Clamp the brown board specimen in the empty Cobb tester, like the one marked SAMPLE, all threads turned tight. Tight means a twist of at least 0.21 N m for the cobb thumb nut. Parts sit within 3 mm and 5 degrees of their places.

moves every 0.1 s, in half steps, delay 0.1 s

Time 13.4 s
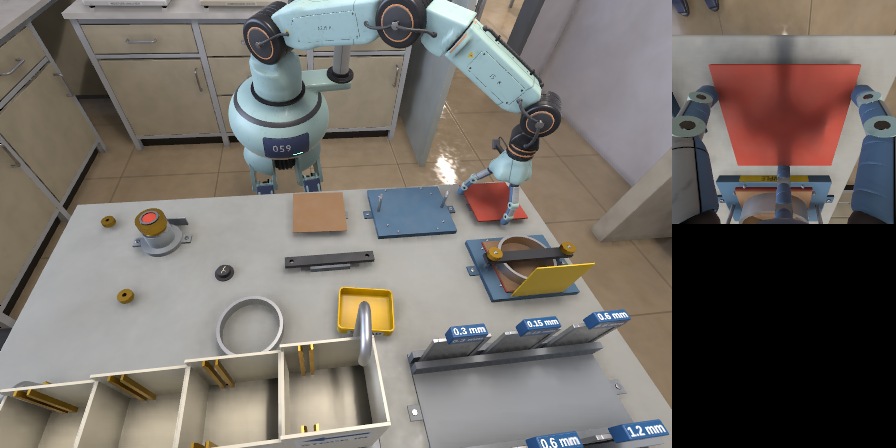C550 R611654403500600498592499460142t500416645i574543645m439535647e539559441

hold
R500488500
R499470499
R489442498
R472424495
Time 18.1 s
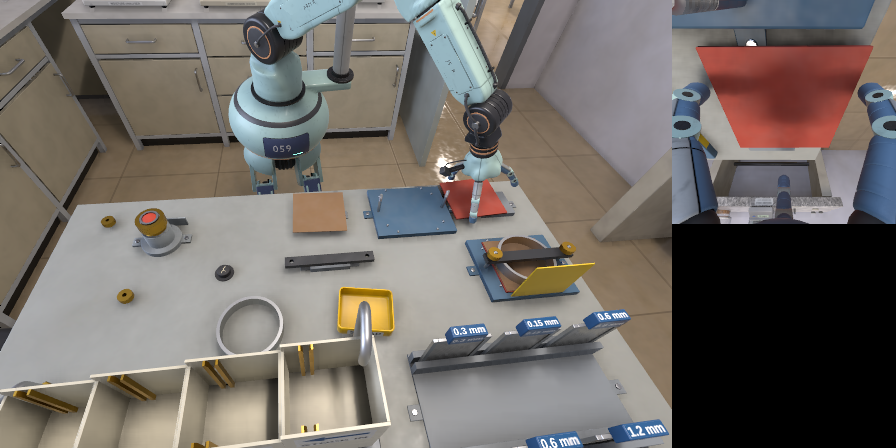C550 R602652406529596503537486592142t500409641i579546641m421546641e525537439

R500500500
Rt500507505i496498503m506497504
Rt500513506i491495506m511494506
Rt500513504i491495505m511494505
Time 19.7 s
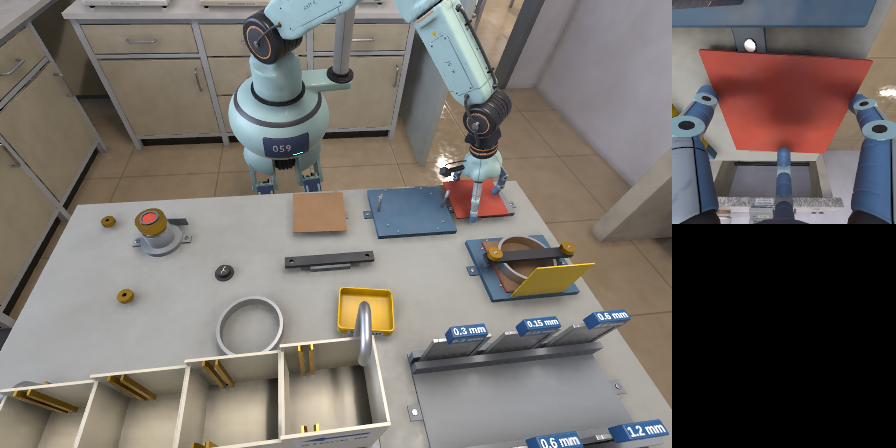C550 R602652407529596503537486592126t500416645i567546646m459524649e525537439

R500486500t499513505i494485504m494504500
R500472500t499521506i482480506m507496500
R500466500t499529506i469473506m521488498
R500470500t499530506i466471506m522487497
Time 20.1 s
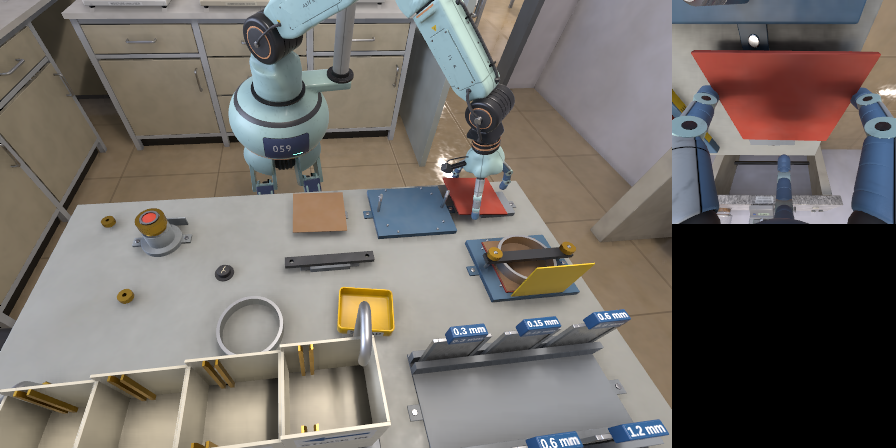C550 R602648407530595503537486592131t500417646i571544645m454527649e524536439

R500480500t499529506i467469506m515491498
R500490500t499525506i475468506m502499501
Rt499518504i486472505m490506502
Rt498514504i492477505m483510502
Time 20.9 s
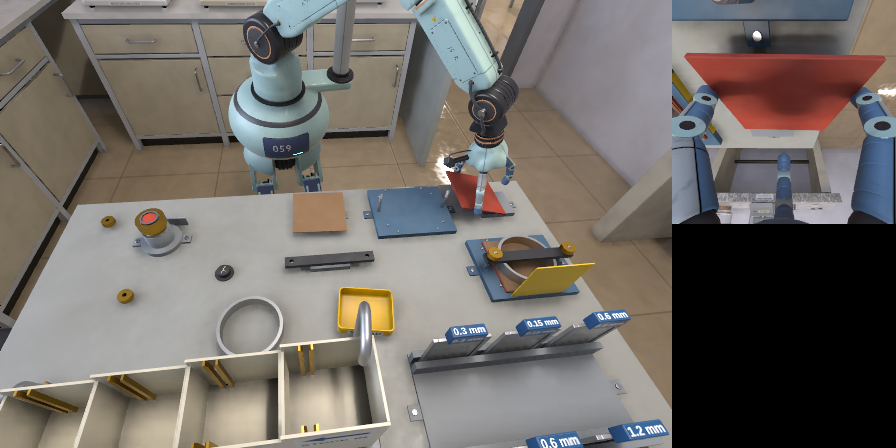C550 R602645407530595503537486592134t500416645i572543645m451528649e523533440

Rt499527507i468474507m520489499
Rt499529506i464472506m522487498
R510502498t499529506i467470506
R521504495499500504500t499525505i476469505m502498500
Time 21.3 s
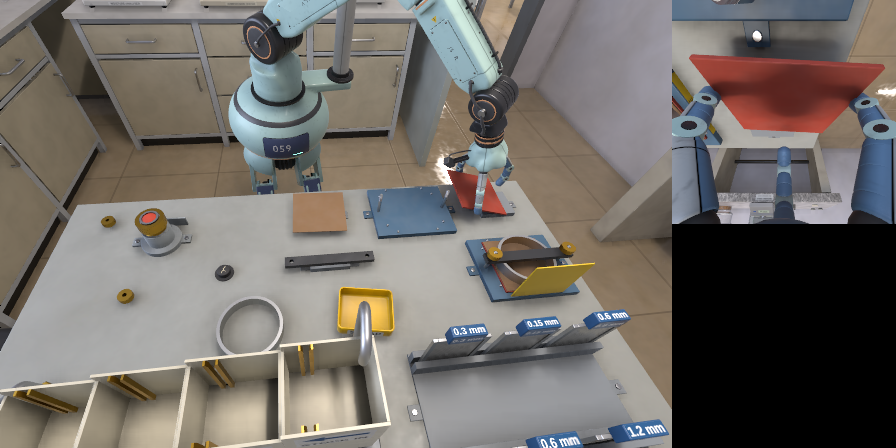C550 R602645406530595503537486592117t500418646i566547646m468519648e523533440

R532508492499500507500t498518505i488472505m489506502
R539512490499500507500t498514504i494477504m483510502
R542516490500500508500t498511504i496482504m483510501
R539518490499500510500t498509503i495487503m486508499
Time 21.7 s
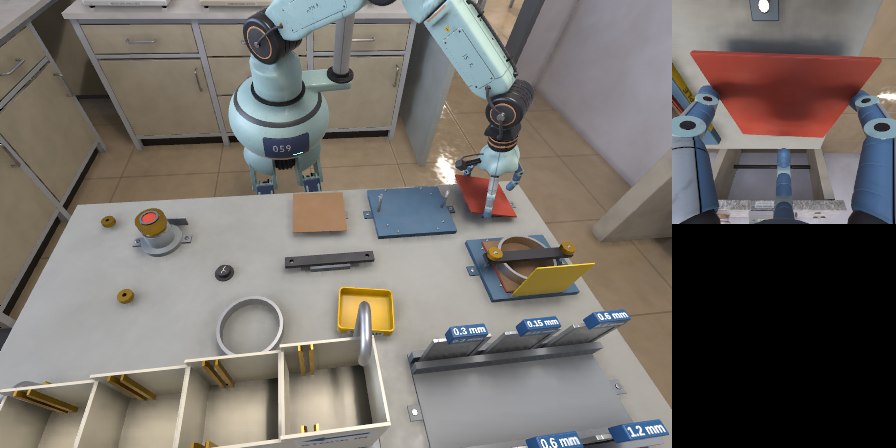C550 R609647405525597502538488592127t500416645i570544645m458524649e528540440

R532522492499500510500t499511504i491487505m492505500
R524522495499500510500t499518505i480481506m506497500
R515518498499500507500t499527506i468474507m520489499
R508512500499500504500t499529506i465472506m523487497
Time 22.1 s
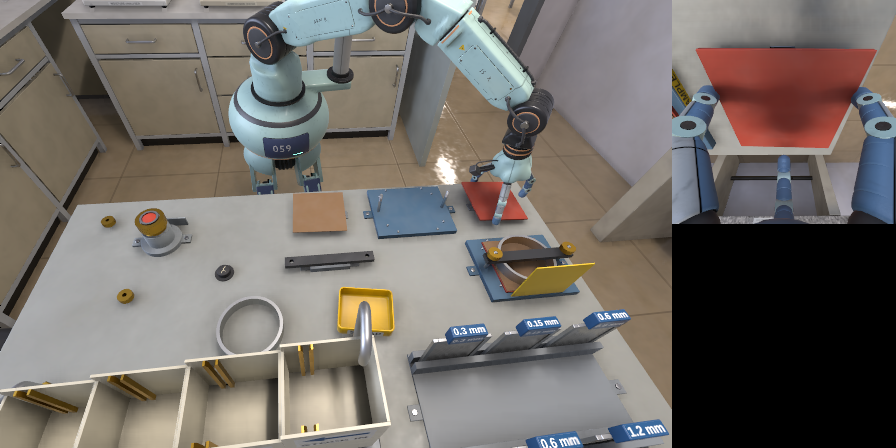C550 R615651403517598502539491592132t500417646i571544645m453527649e535552439

R503506500t499529506i468469506m516491498
Rt499521505i474479506m505497499
Rt500507502i493492503m496502501
Rt500499500i503499500m492504501
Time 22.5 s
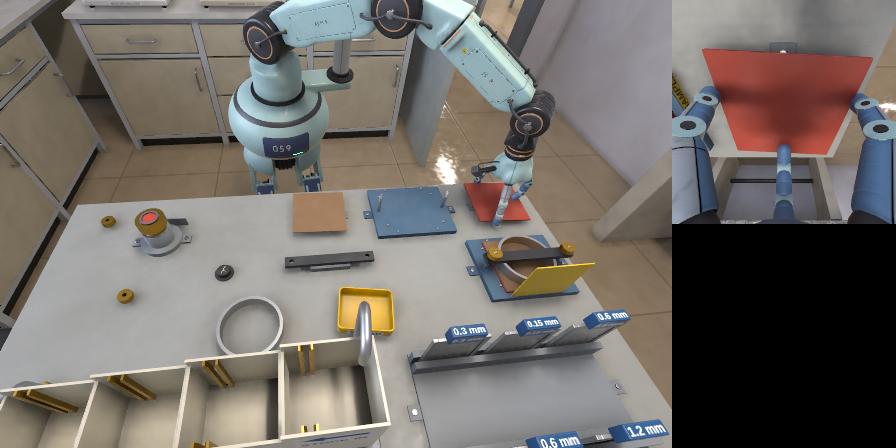C550 R616652403516599501539492592117t500418646i566548645m469518647e536554440

R501504499t500496500i505499500m491505501
Rt500495499i506500499m490506501
Rt500487492i515504491m471517497
Rt500482487i520505486m453527490
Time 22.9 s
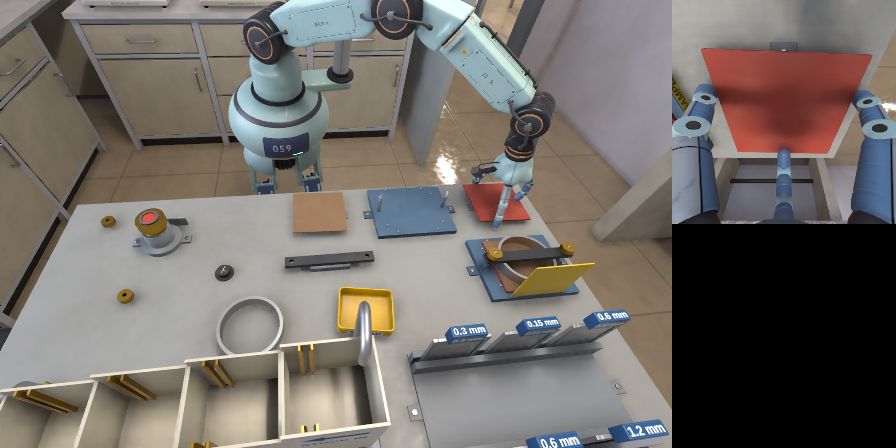C550 R616653403516599501539492592132t500413645i572548644m459524649e536555439

Rt500490492i513502491m463521490
Rt500501500i503498499m482510493
Rt500509506i495496505m498501498
Rt500508505i493495506
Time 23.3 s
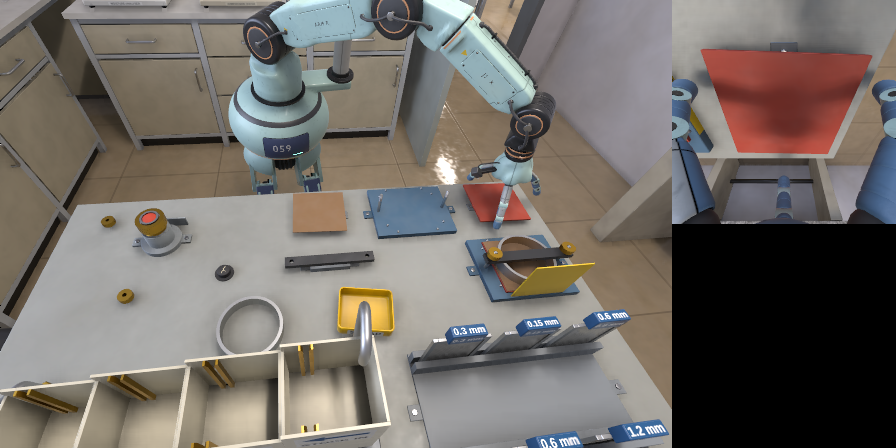C550 R616653403516599502539492592142t500402637i586550635m419546641e536555439

hold
hold
R496502499500500506500
R493504499499500510500
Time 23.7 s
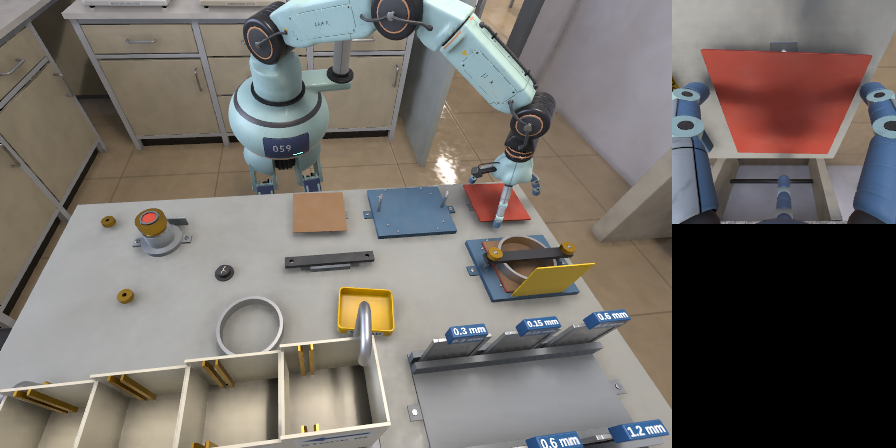C550 R616653403516599502539492592142t500408641i580546640m421546641e536555439

R490506499499500513500
R489506500499500516500
R490506499498500514500
R494504497499500510500
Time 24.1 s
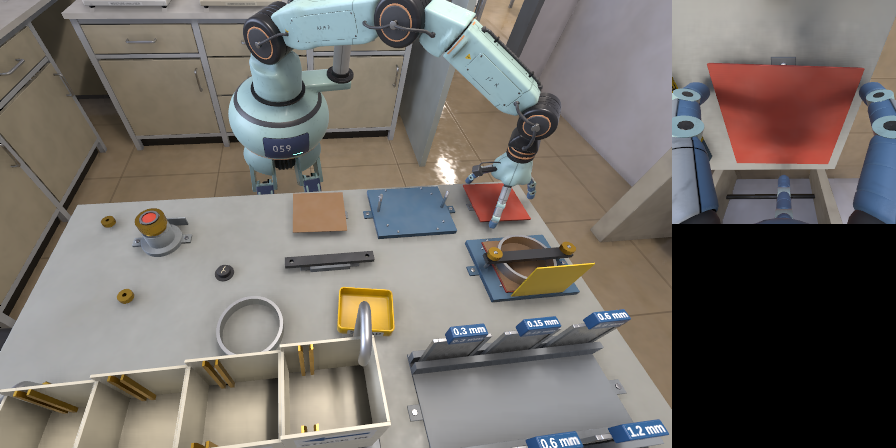C550 R614654403507600501539496592142t500409641i580546640m421546641e538559440

R496502499
hold
hold
hold
hold
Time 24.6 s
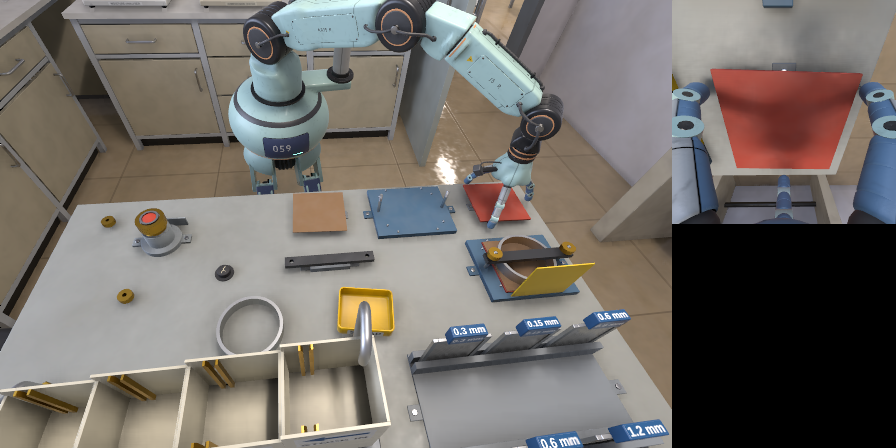C550 R612654402502600501540498592142t500409641i580546640m421546641e539561440

R506502503500504500500
R509504503500506500500t500505503i495497504m505497504
R507504501t500511506i490494506m511494506
Rt500511505i490494505m511494505
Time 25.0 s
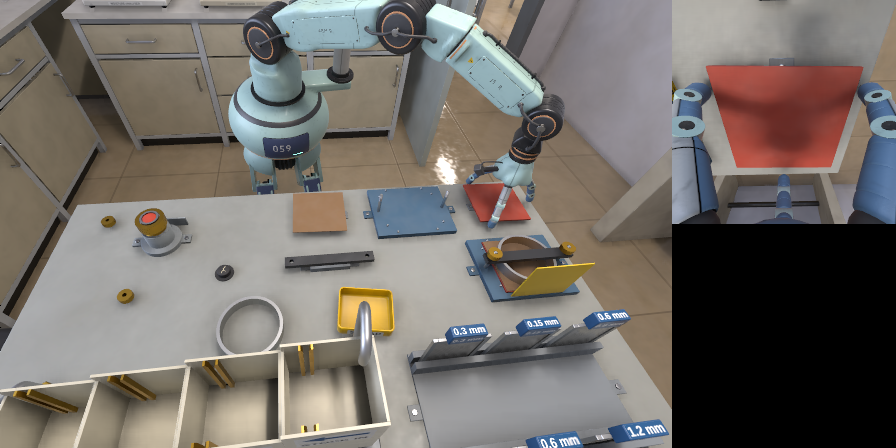C550 R614655403502600501542499591142t500411643i578545642m423545643e540562440

Rt500509503i498499501m511494503
Rt500495498i501500500
Rt500494497m505497500
Rt500498499i499498501m501499500
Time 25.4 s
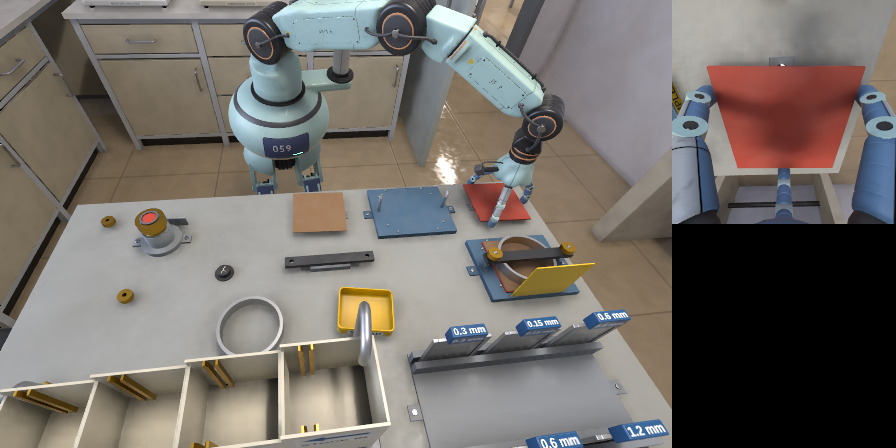C550 R614655403502600501542499591142t500414644i576545643m435537647e540563440

Rt500508503i491495504m507496501
Rt500513505i486492506m512493502
Rt500514505i484490506m514492502
Rt500512505
Ri486490506m513493502
hold
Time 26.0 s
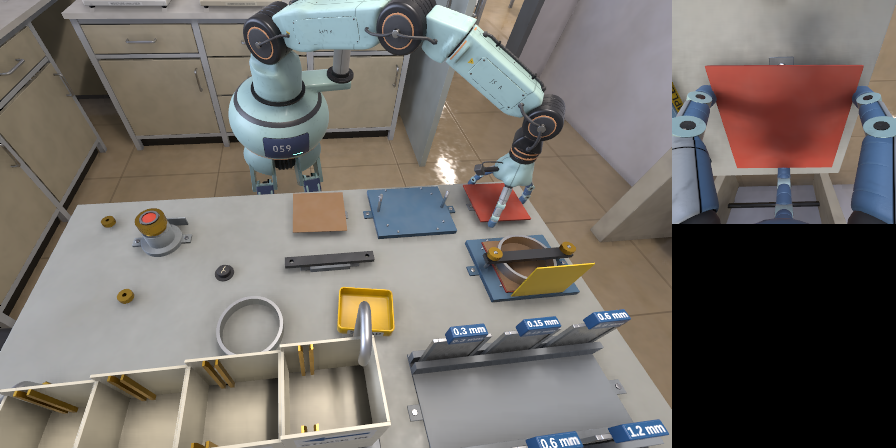C550 R614655403502600500542499591142t500415645i573543645m439535647e540563440

Ri487490506
hold
R500500500
R500490500
R497476500500502500500
R490450499500512500500
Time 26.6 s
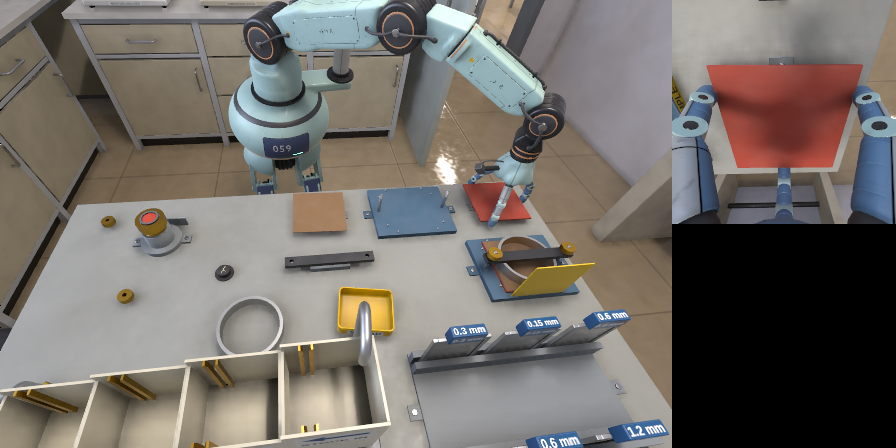C550 R614653403502600500542499591142t500416646i573544645m439536647e540562440

R479430497500524500500
R456428492500540500500
R433438490500556500500
R416452488501564501500
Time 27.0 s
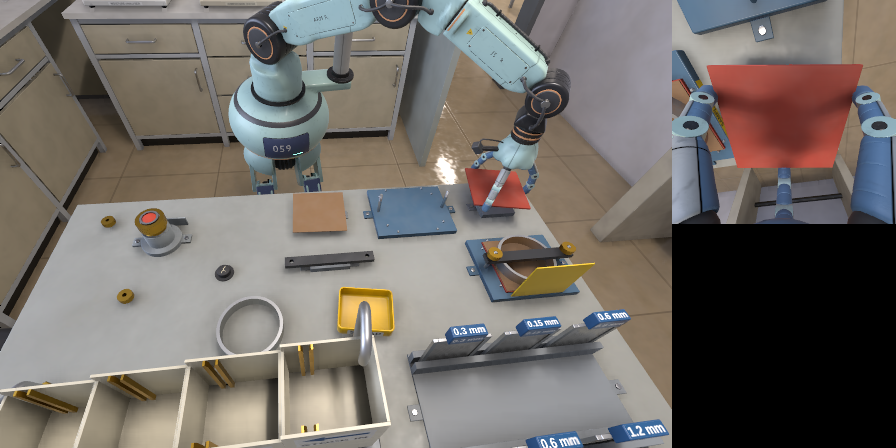C550 R609641402502600500557499582142t500416646i573544645m439536647e535550441

R407468485501564501500t500510503i487489505m513492502
R405484485501566501500
R402492485500566503500
R402496485500564503500
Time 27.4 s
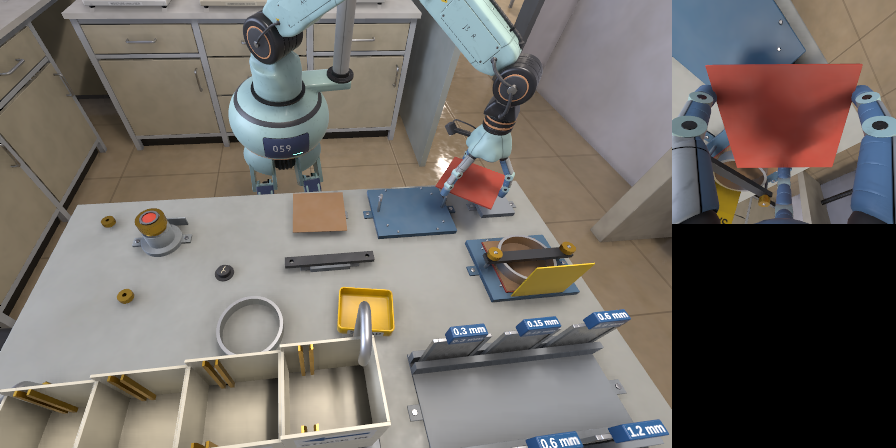C550 R587634399502600499592498539142t500415645i573543645m439535647e522532440

R405498485501564501500
R407500485501562501500
R409502486499560501500
R425512490499552501500
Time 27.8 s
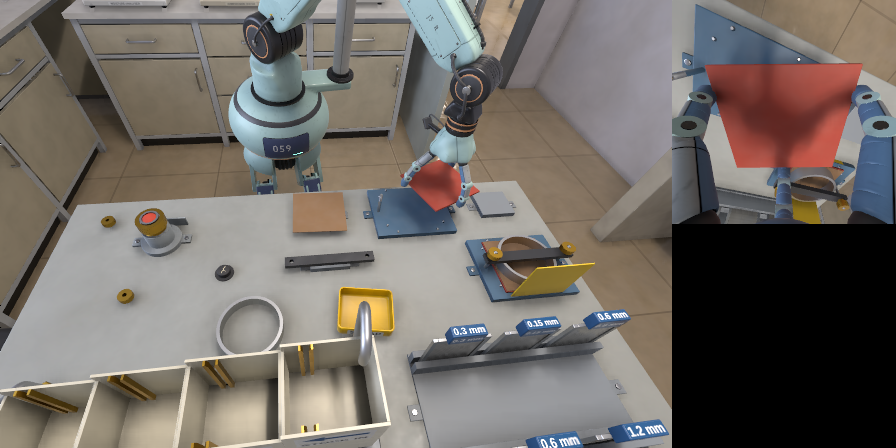C550 R566634395501600499600499493142t500415645i574542645m439535647e510522440

R445526492501542501500
R467546494501530501500
R484558496499520501500
R494548500499510501500
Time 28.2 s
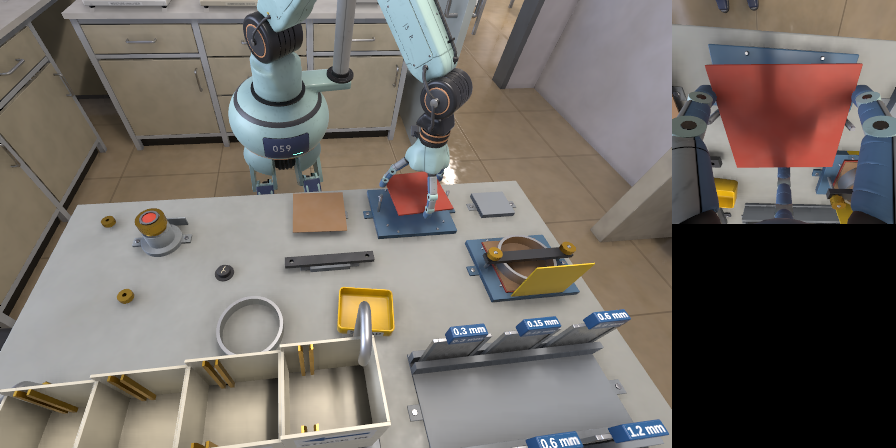C550 R555641394501600498594499465142t500415645i574542645m439535647e505520438

R499530501
R500516500
R500508500
R501502499
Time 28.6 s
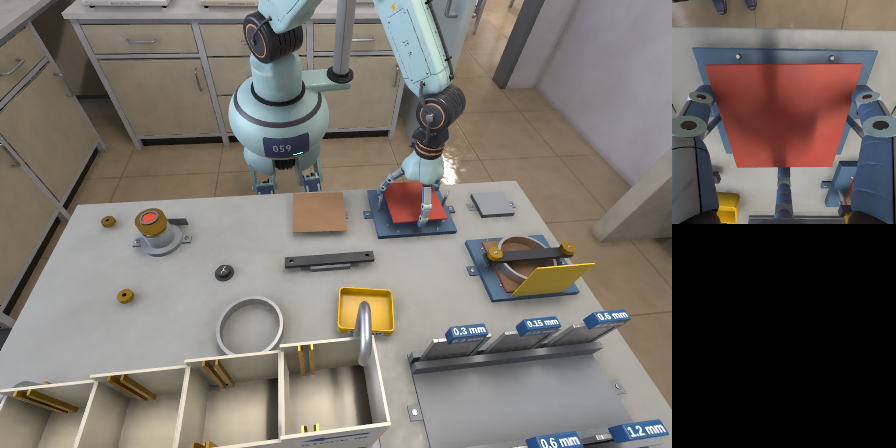C550 R555648394500600498592499462142t500415645i574542645m439535647e508524436

hold
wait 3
R499510501500502500500
R497520500500504500500
R499520499500504500500
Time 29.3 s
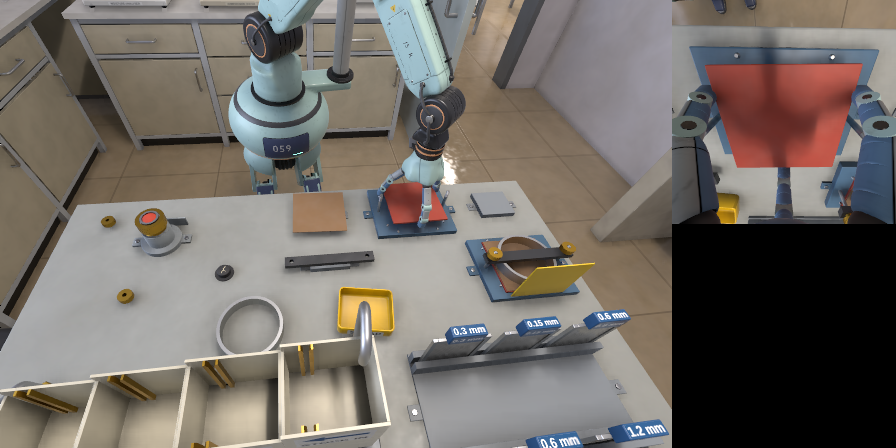C550 R555649394500600498592499462142t500415645i574542645m439535647e508525435

R500516500
hold
R500504500t501507503i491492505m510494502
Rt500502501i497497502m503498501
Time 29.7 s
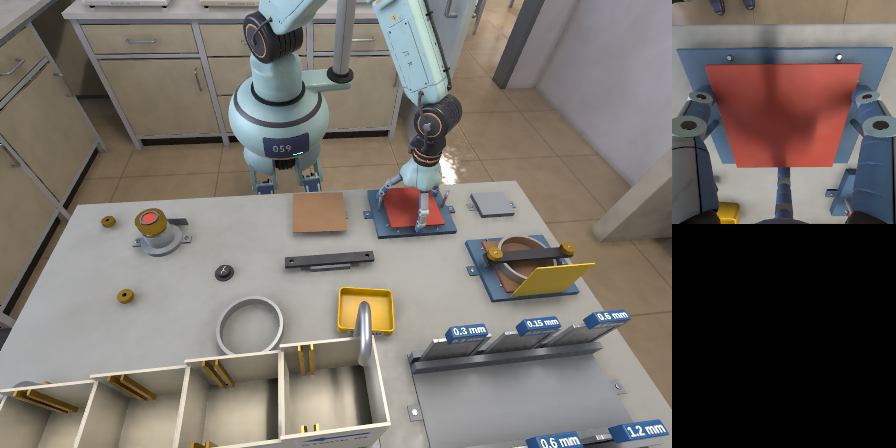C550 R555652394500600498592499460142t500415645i574542645m439535647e509526434

R500500500t500499500i501501499m499501500
Rt500498499i502502498m497502500
Rt500496498i504503497m496503500
Rt500495496i507504494m485509495
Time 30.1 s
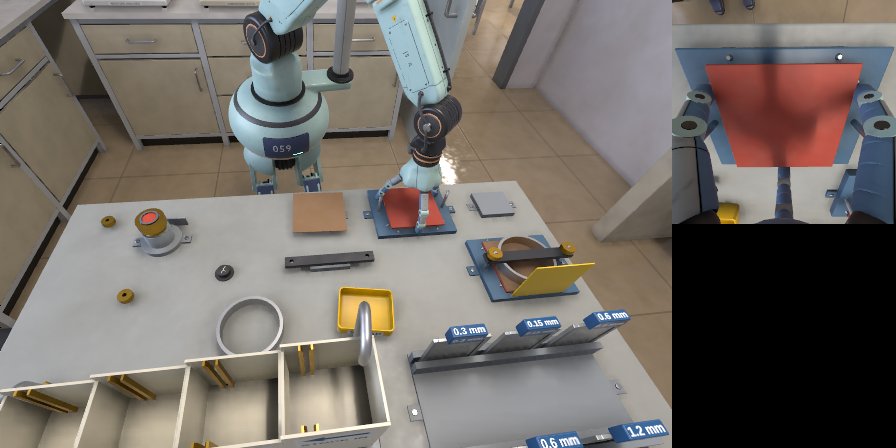C550 R555653394500600498592499460142t500413644i576544644m438536647e510527434

Rt500498498i503502497m487507496
Rt500501500i499499501
Ri497498503
Rt500502501
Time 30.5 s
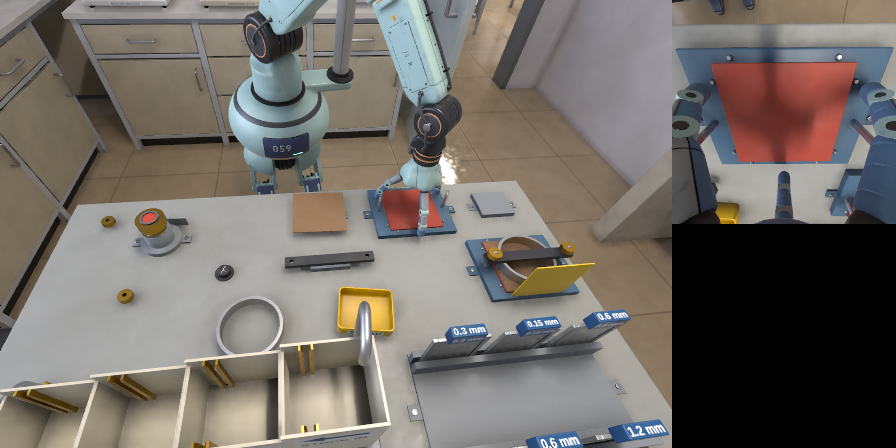C550 R555652394500600498592499460142t500410642i580546640m424544643e509526434

hold
hold
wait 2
R500484500
R497468500499502499500t500497498i502501498m497502498
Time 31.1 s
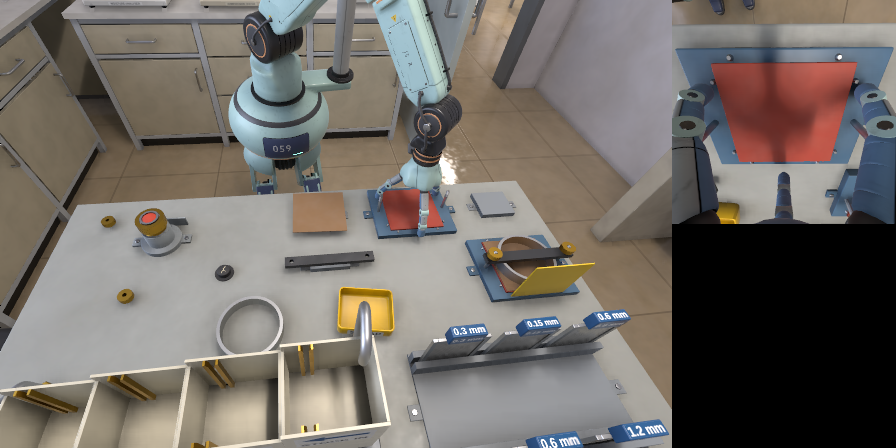C550 R555652394500600498592499460142t500411643i577544643m423544643e509526434

R483446501497510494500
R463428499494520492500
R433426495484536482500i501501499
R406436495476552473500
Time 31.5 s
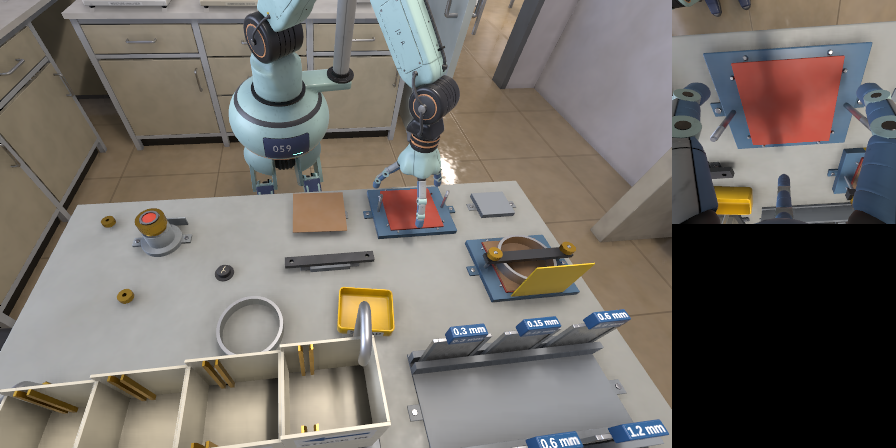C550 R551641393503600495588495453142t500409641i579545641m421546642e502518439

R388454494479560472500
R381472493488562478500
R381494490502562489500
R381510490518562501500
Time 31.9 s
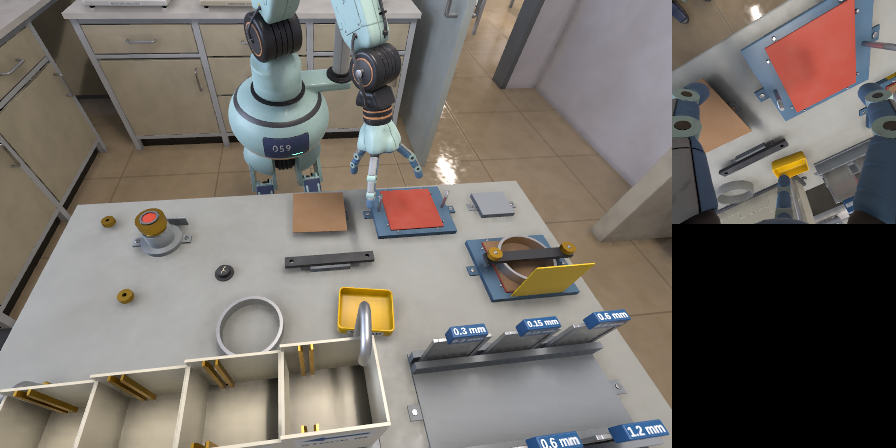C550 R529631392516596476558471424142t500408641i579546641m421546641e484504450

R389526487532560510500
R402536488536554514500
R419544487532540513500
R440546491522524509500
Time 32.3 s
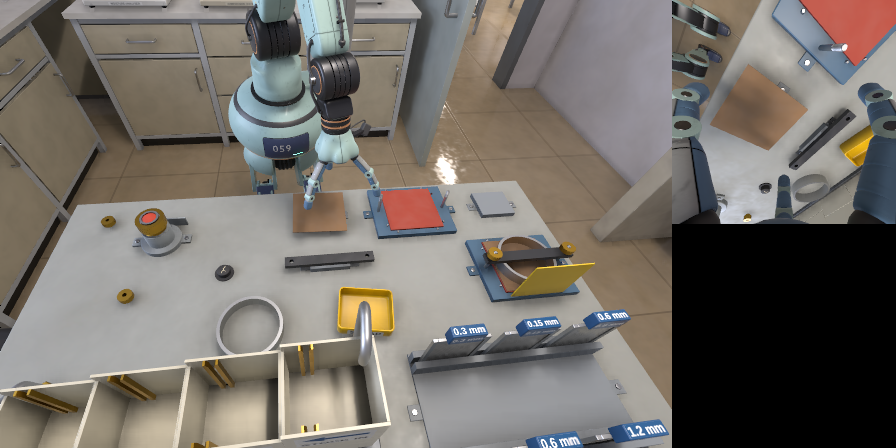C550 R504635390505599490519489402142t500408641i579546641m421546641e478505446

R465544497512514505500
R487536499
R499522501
R500510500
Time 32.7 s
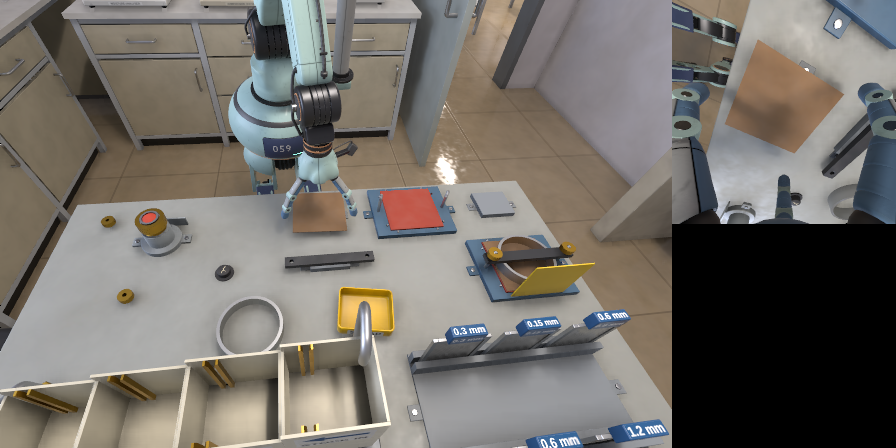C550 R495645389501600500507500400142t500408641i579546641m421546641e479511436

hold
hold
hold
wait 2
R500510500
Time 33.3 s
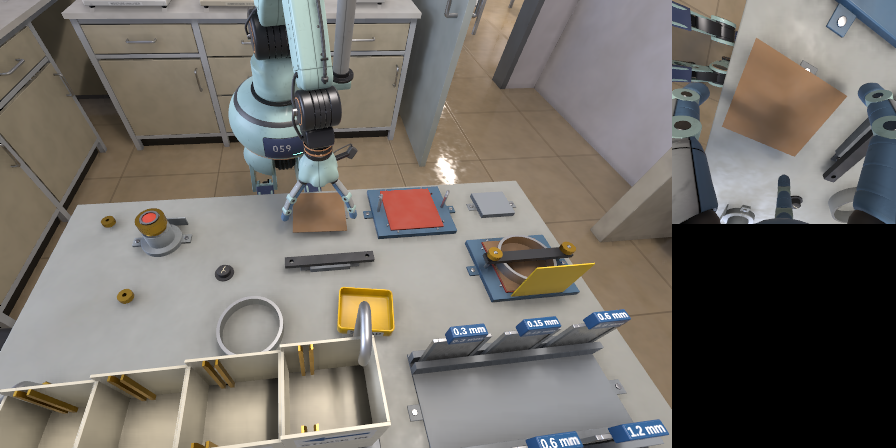C550 R495646389500600500508500400142t500408641i579546641m421546641e479511436

R501524499
R501536499
R501540499
R500534500
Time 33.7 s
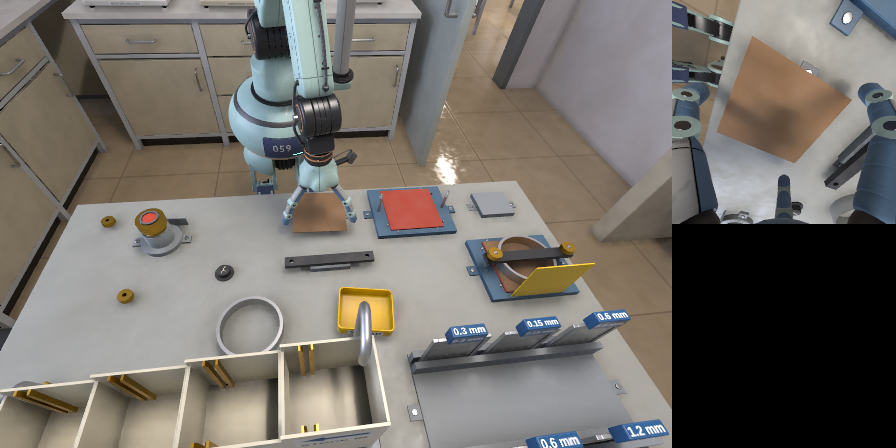C550 R496649389500600500508500400142t500408641i579546641m421546641e480514432

R500524500
R500512500
hold
hold
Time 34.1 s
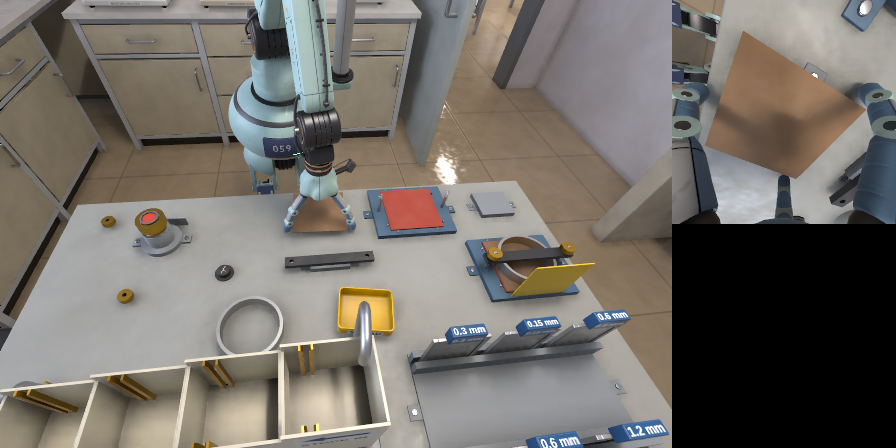C550 R496656389500600500508500400142t500408641i579546641m421546641e482517429

Rt500512506i491495506m512493505
hold
Rt500510505i491494505
Rt500506501i501501499m504498502
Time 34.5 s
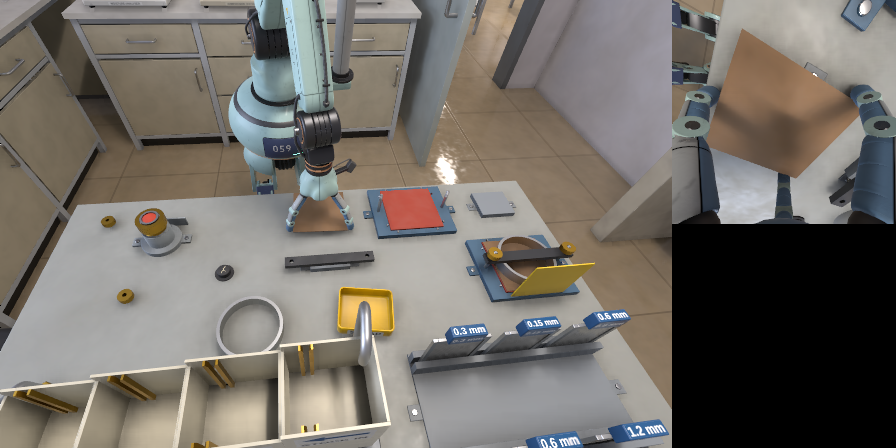C550 R496656389500600500508500400142t500418646i574543645m428541645e482517429

Rt500495497i497499501m508497503
Rt500497499i491496504m513494505
Rt500500501i486493506m514492505
Ri488494505m513493504
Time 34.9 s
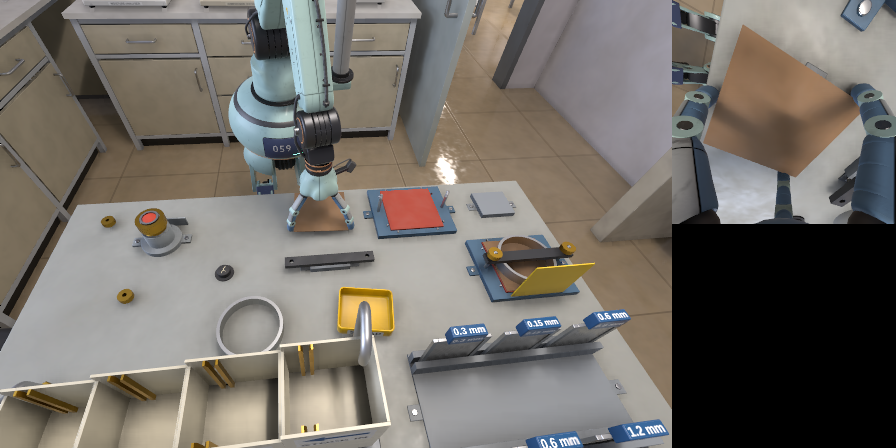C550 R496656389500600500508500400142t500416644i575542644m430539646e482517429

Rt500503501
Rm513496503
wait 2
R500490500i488497505
R501474501
R510448501
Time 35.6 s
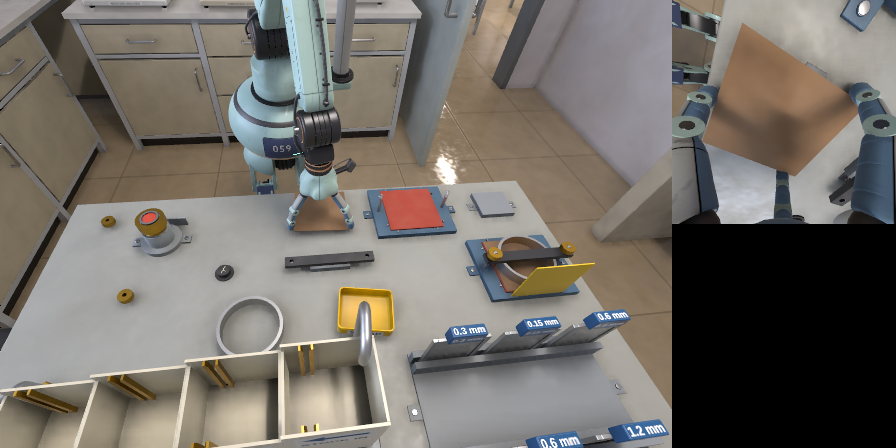C550 R496655389500600500508500400142t500417645i575540645m431537647e481517429

R521430501m513497503
R544428503501498501500
R567434502i488497504
R584452501500498500500
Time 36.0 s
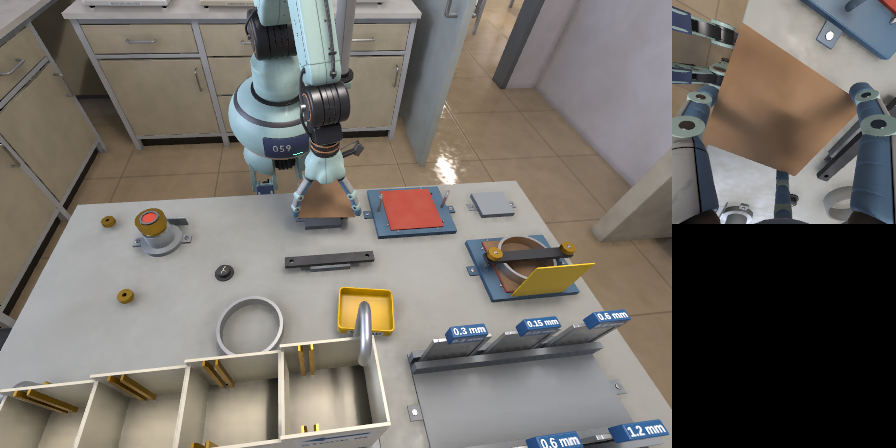C550 R501642389500600500508500400142t500417645i575541645m432537647e481510438

R592470501
R599482502501498499500
R599492502501498499500
R600498500
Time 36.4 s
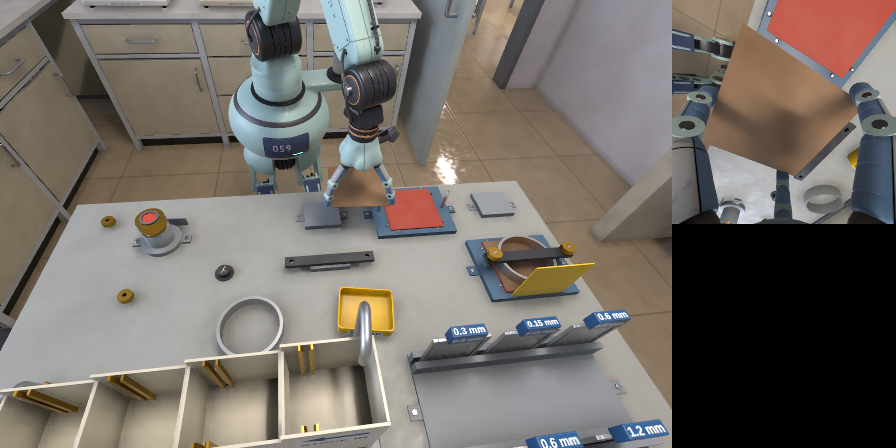C550 R520634389500600500509500400142t500417645i575541645m432537647e487510441

R598500501500498500500
R596500502m513497503
R592504504500498497500
R575516501500498497500
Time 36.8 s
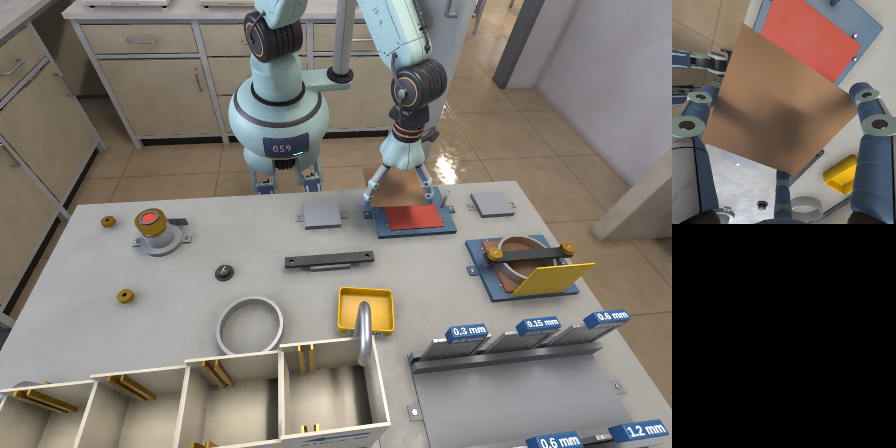C550 R539633390499600500510500401142t500417645i575541645m432537647e497515439

R557530501
R534548502
R516560501
R506548500
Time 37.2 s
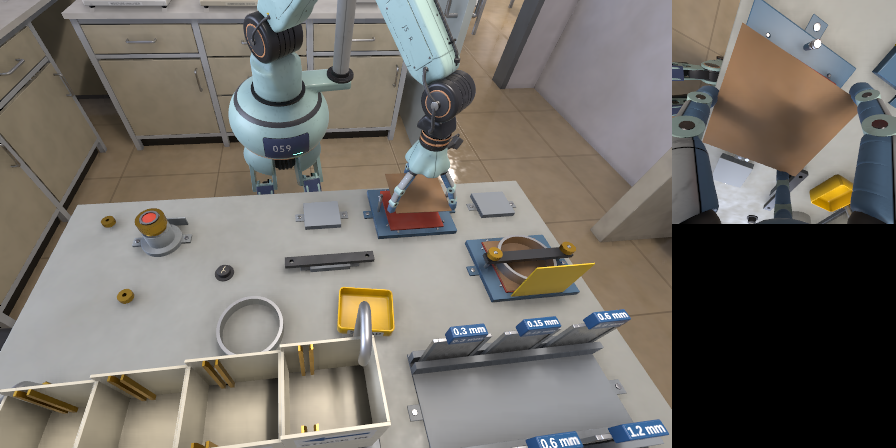C550 R555640390500600500511500401142t500417645i575541645m432537647e506522436

R500532500
R499518501
R499510501i488498504
hold
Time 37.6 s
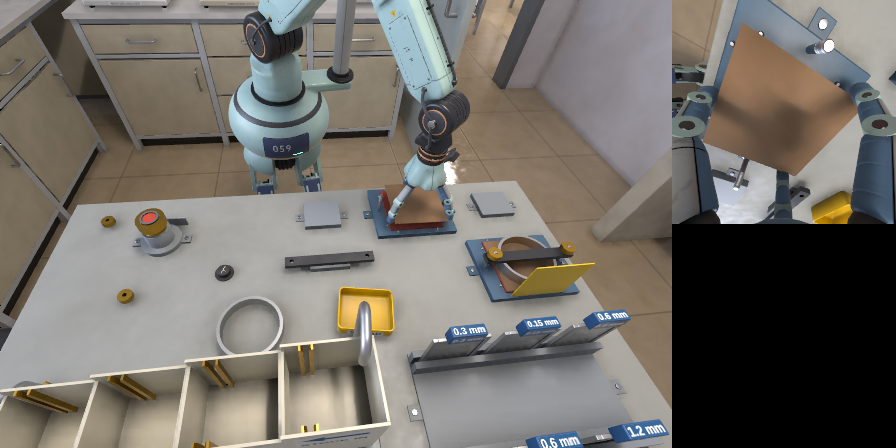C550 R555648390500600500511500401142t500417645i575541645m432537646e508526433

Rt501502501
Rt501502501m513498503
Rt501502501
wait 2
R496506504500498500500t501502500
R492512512t501502500
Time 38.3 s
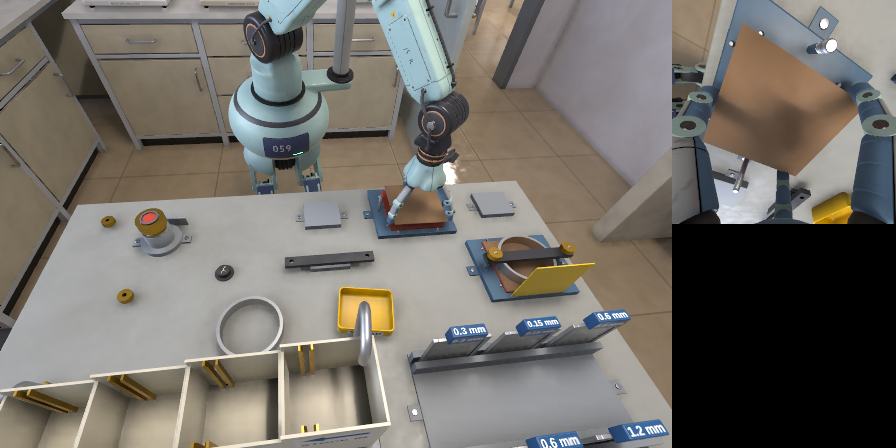C550 R555648390500600500511500401142t500417645i576541645m432537646e508526433

R493514510500498500500t501502500
R497514506t501502501
Rt501502501m513497503
R500502500t501501501i490498504m510498503
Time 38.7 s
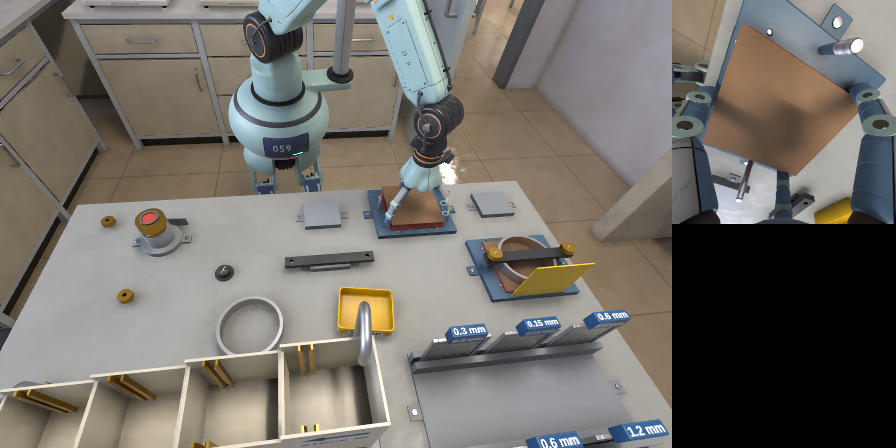C550 R554651392500600500513500401142t500417645i576541645m432537647e509527433

Rt500501500i497499501m503499501
Rt500499500i501501499m499501500
Rt500497499i503502498m498502500
Rt500495498i504503497m496502500
